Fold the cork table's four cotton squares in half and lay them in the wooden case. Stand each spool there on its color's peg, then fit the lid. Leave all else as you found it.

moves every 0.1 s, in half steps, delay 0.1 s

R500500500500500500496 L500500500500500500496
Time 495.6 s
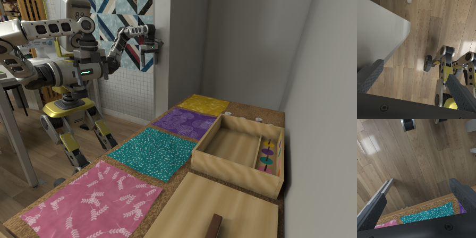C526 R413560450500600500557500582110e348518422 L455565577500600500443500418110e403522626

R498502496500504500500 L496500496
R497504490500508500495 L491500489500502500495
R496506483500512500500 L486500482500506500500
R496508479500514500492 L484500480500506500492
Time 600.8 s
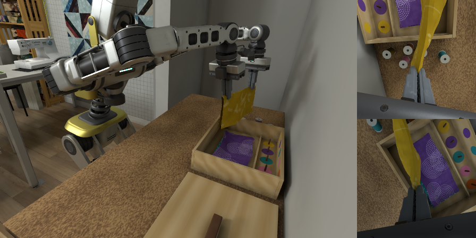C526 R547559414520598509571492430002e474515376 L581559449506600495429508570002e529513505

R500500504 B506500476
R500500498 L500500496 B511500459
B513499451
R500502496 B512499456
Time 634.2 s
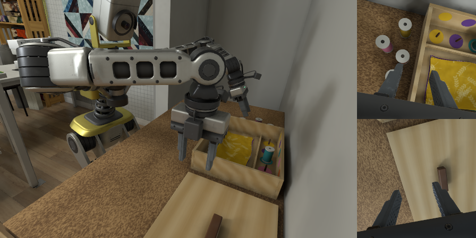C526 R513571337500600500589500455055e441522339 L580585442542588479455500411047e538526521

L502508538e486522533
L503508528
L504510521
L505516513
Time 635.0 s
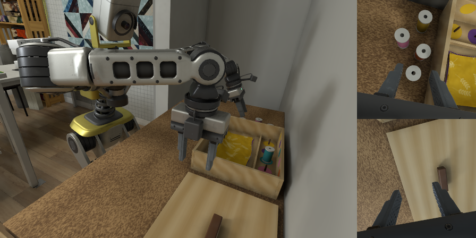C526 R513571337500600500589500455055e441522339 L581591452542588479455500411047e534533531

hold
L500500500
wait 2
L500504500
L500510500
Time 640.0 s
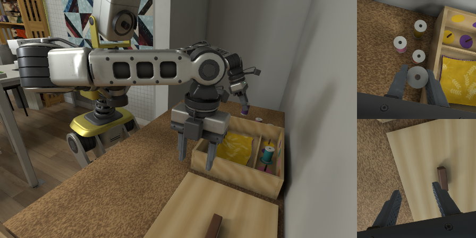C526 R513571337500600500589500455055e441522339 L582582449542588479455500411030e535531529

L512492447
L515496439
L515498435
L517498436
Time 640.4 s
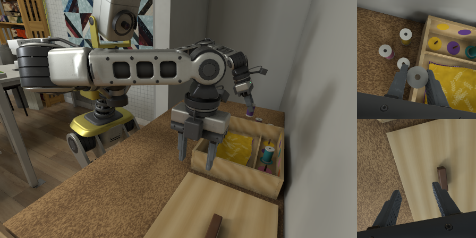C526 R513571337500600500589500455055e441522339 L584580438541589479455500411030e540528519

L517498436e515484435
L518500434e511484435
L518502432
L518504432
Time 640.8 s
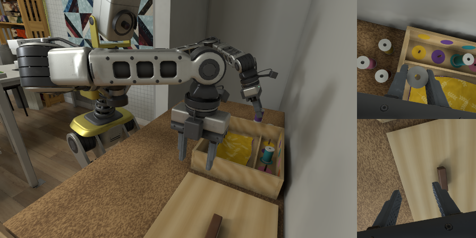C526 R513571337500600500589500455055e441522339 L588580424541589479455500411030e543524504

L518504434
L515506443
L513506453
L510508467
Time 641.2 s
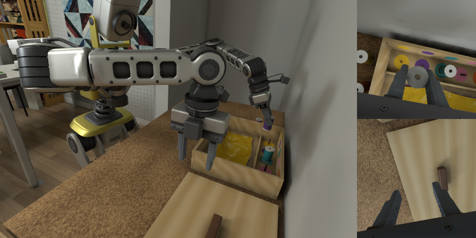C526 R513571337500600500589500455055e441522339 L592581410541589479455500411030e545525489

L507512477
L504518484
L501526488
L501532494
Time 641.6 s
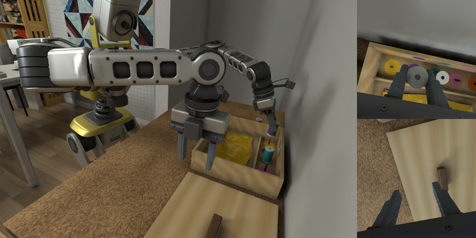C526 R513571337500600500589500455055e441522339 L594584404541588479455500411030e545527483

L502532496
L502528498e501506494
L500524498
L498512498
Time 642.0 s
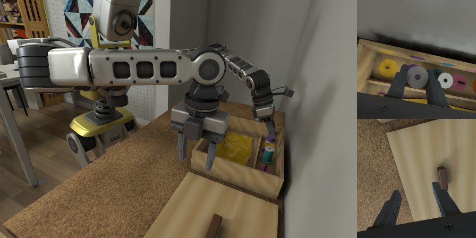C526 R513571337500600500589500455055e441522339 L594590403541588479455500411030e546530481

L498506500
hold
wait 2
L502502502
L502506502
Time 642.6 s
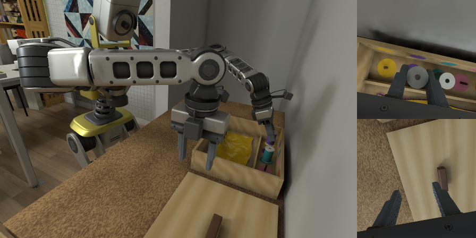C526 R513571337500600500589500455055e441522339 L594592403542588479455500411030e546530481

L502508502
L500510500500500498500
L500510500
L500510500
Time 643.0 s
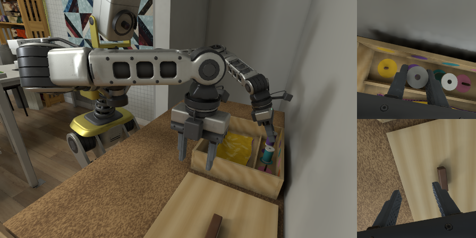C526 R513571337500600500589500455055e441522339 L594594403542588479455500411030e546531481

L500510500
L500510500
L500510500
L500510500
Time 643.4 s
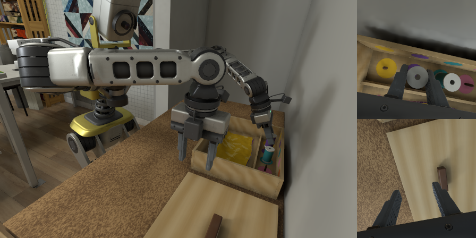C526 R513571337500600500589500455055e441522339 L594596403542588479455500411030e546532481

L500510500
L500510500
L500510500
L500510500
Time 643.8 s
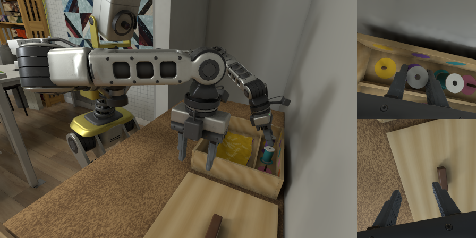C526 R513571337500600500589500455055e441522339 L594598403542588479455500411030e546533481

L500510500
L500510500
L500508500
L500506500
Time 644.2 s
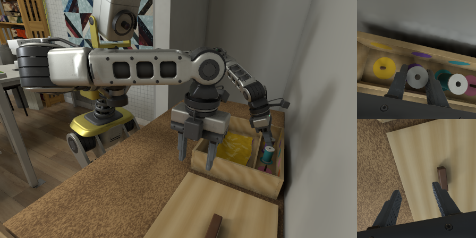C526 R513571337500600500589500455055e441522339 L594600403542588479455500411030e546534480

L500504500
hold
hold
L500500500500500500514
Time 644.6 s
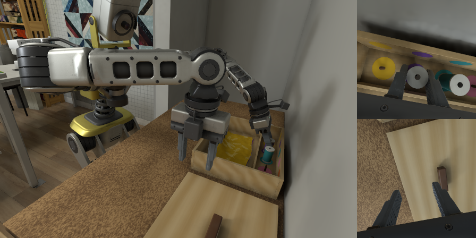C526 R513571337500600500589500455055e441522339 L594601403542588479455500411030e546535480

hold
hold
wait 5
L498490500
L498480500
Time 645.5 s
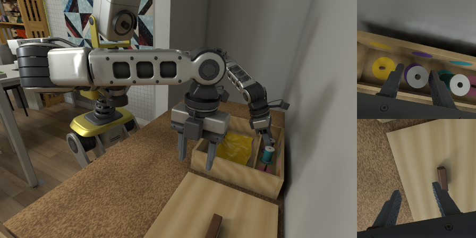C526 R513571337500600500589500455055e441522339 L594601403542588479455500411044e546535480

L498472500
L498470502
L498466504502500502500e498480500
L498466504502500502505e496476504
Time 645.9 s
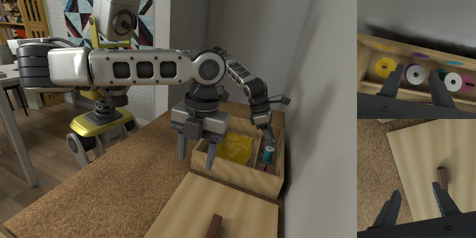C526 R513571337500600500589500455055e441522339 L594596403542588479455500411044e546533481

L495460511
L492460521500500500505
L491468527500504500500
L491480529500510500500
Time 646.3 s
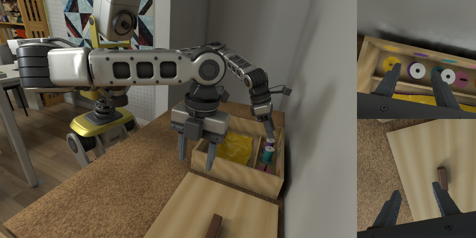C526 R513571337500600500589500455055e441522339 L592588406542588479455500411053e545528484

L493490527500520500500
L495494524500526500500
L498498522500530500500
L498498522500532500500
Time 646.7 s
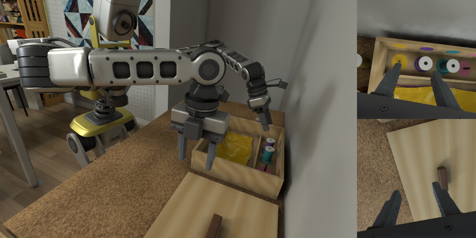C526 R513571337500600500589500455055e441522339 L591585412539588474444500417053e545527494

L497498524500534502500
L497498524500534502500
L498500522500534500500
L498500522500534500500
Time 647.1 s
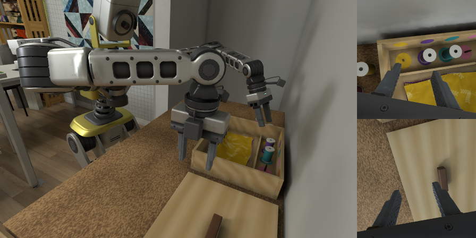C526 R513571337500600500589500455055e441522339 L590584417531589465425500434053e545530502

L497500524500534500500e495506528
L497500526500534500500
L497498526500534500500
L497500528500534500500
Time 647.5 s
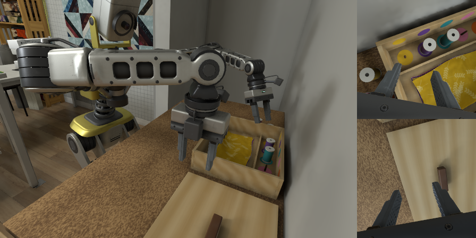C526 R513571337500600500589500455055e441522339 L590584422521588458411500455053e544532508

L497500530500534500500
L496502532500534500500
L496502532500534500500
L496504534500534500500
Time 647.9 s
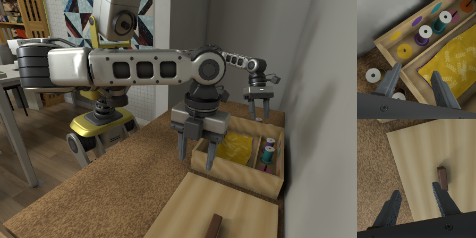C526 R513571337500600500589500455055e441522339 L589584428510588454402500479053e543535513

L496506534500532500500
L497504530500530500500
L497504528500528500500
L499506524500526500500
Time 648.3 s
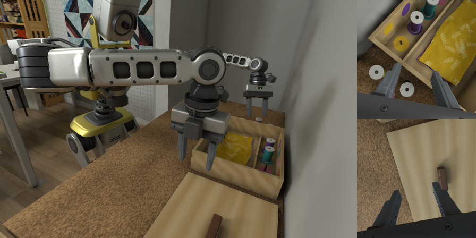C526 R513571337500600500589500455055e441522339 L588585435499588453400500503053e542537516

L501506522500524500500e502500496
L502506518500522502500e503496492
L502506514500520500500
L503508512500518500500
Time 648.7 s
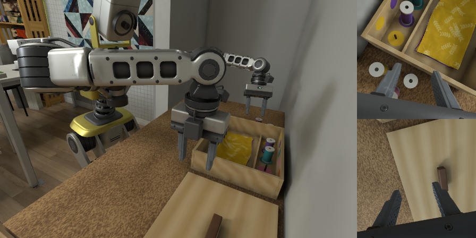C526 R513571337500600500589500455055e441522339 L588586440489588454402500521053e542538516

L503512510500516500500
L503520508502514500500
L501524506502510500500
L502524504500508500500
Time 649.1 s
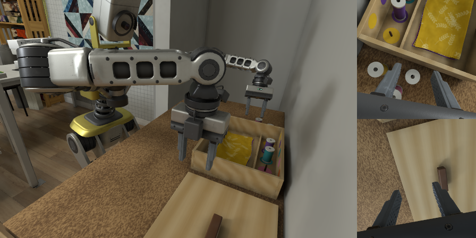C526 R513571337500600500589500455055e441522339 L589589443484588456406499533053e543539514

L502516504
hold
hold
hold
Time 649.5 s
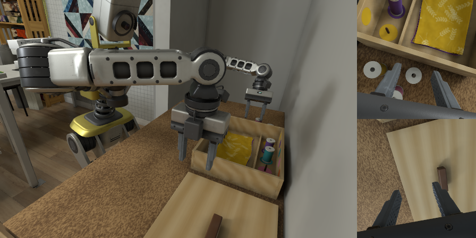C526 R513571337500600500589500455055e441522339 L589592443482588456407499537053e543540514

L500502500
L500506500
L502510500
L502512500
L500512500
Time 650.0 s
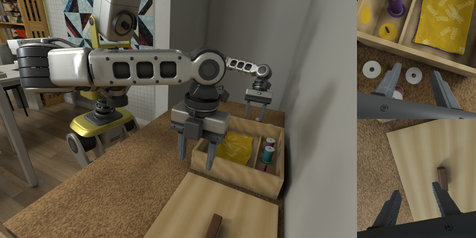C526 R513571337500600500589500455055e441522339 L589594443482588457407499537053e544541514

L500512500
L500512500
L500512500
L500512500
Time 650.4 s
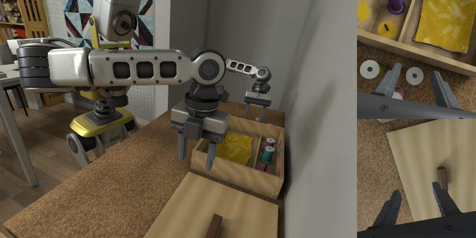C526 R513571337500600500589500455055e441522339 L589596443482588457407499537053e544542513

L500510500
L502510498
L502512498500500498500
L500512500
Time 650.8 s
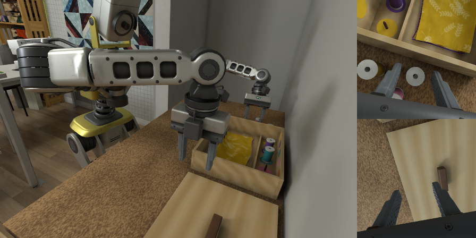C526 R513571337500600500589500455055e441522339 L589599443482588456407499537053e544543513

L500512502
L500512500
L500512500
L500510500
